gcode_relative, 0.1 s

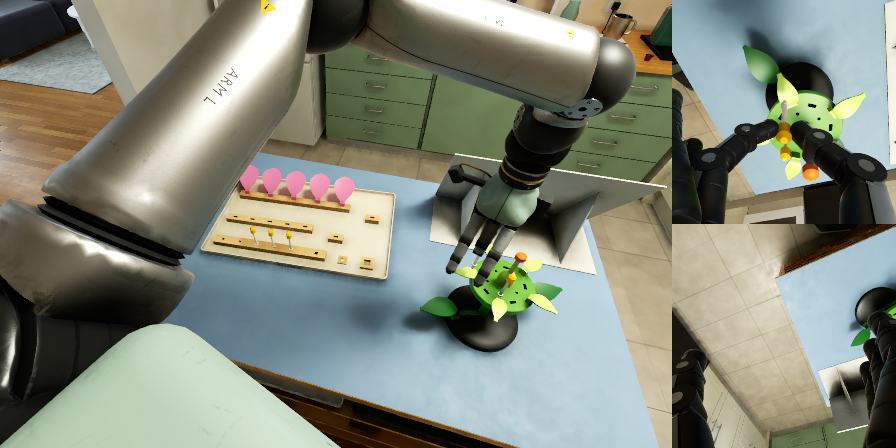R 464 -378 481, 0 0 -100, 0 100 0, 126, tips 0 -75 145, 23 74 147, 0 74 147, -23 74 147. L 568 27 262, -3 1 -100, 100 -8 -3, 8, tips 0 14 144, 23 -85 143, 0 -12 147, -23 -78 145. Base. Head 34 48. Camera 121 41 716, 56 37 -74, 55 -83 0

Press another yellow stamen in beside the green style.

T2 G91 G1 X5.2 Y-10.6 Z-7.1 A0.1 B-0.1 C-1.1 S0.0
